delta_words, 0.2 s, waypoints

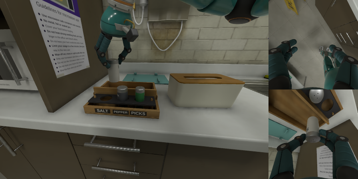R -75 43 340, -28 88 38, -77 3 -64, 32, tips 0 -26 145, 12 23 147, -12 22 146. L -422 -40 -144, -20 96 18, 72 2 70, 90, tips 0 54 145, 12 -53 146, -12 -53 147. Base. Head -34 24. Camera 1073, 0 41 91, 100 0 0

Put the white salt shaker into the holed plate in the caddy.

R left 15 down 4 near 40 ccw 3 close 15t500516495i500487496m500487496 L right 0 close 1t500501500i500500500m500500500 B500500500
